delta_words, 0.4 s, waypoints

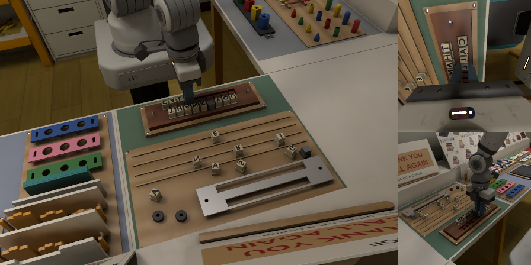R -58 512 561, 0 100 0, -27 0 96, 14. Camera 1349, -5 75 66, 100 6 0

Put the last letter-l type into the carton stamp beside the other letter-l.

R right 0 open 12
